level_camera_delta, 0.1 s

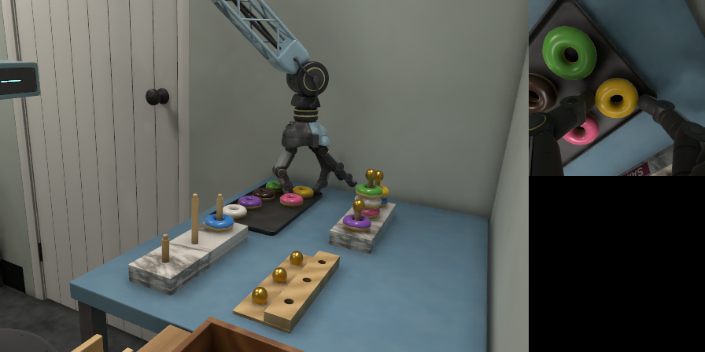R 117 337 1052, 4 100 1, 95 -4 31, 54, tips 0 -40 176, 30 124 157, 0 37 178, -30 125 157. Camera 367, 1 28 96, 100 -5 0

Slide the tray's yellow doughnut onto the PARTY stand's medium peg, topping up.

R500501501500500500483t500502500i500498503m500497500r500497502
